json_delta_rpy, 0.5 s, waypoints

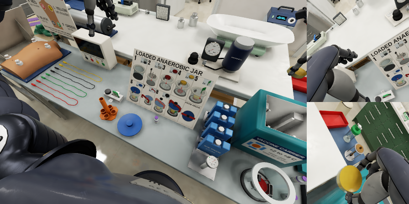R 694 -323 309, -5 -3 -100, 49 -87 0, 34, tips 15 12 124, 15 77 125, 6 45 64, -10 43 56, -22 42 51. L 449 356 454, 0 0 -100, -100 0 0, 96, tips 15 12 123, 21 -106 124, 4 -106 125, -13 -107 122, -28 -104 102. Base. Camera 116 30 651, 52 24 -82, 42 -91 0

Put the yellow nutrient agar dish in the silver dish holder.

{"right": {"position": {"x": -0.2, "y": 1.1, "z": -0.1}, "rotation": {"roll": -0.1, "pitch": 0.0, "yaw": 0.0}, "grip": 0.20, "thumb": {"thumb_x": 0.6, "thumb_y": 8.8, "thumb_z": -0.8}, "index": {"index_x": 1.1, "index_y": -7.5, "index_z": -0.8}, "middle": {"middle_x": 0.0, "middle_y": 0.1, "middle_z": 0.0}, "ring": {"ring_x": 0.3, "ring_y": -0.2, "ring_z": 0.1}, "little": {"little_x": 0.5, "little_y": -0.5, "little_z": 0.3}}, "left": {"position": {"x": -0.5, "y": 0.3, "z": 0.1}, "rotation": {"roll": 0.0, "pitch": -0.1, "yaw": 0.0}}, "base": {"forward": 0.0, "left": 0.0, "turn_left": -14.0}}
